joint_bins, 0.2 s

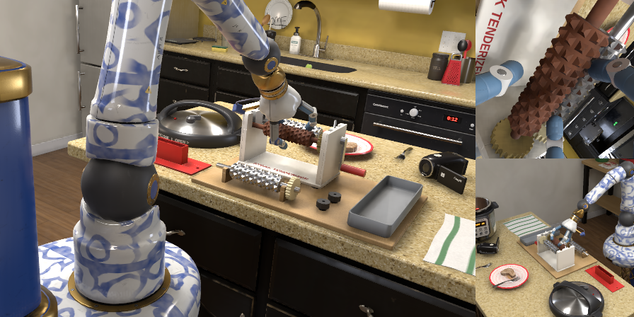R joints -20 5 -26 122 27 11 -30, 573 -33 122, 68 -1 -73, 73 0 68, 67, tips 0 -40 147, 37 21 147, -36 21 147. Torso joints 494. Base. Camera -429 -481 438, 81 47 -34, 53 -85 8

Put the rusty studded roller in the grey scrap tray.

128 128 128 128 128 128 128 63 128 129 128 126 127 127 130 127 127 128 128 128 128
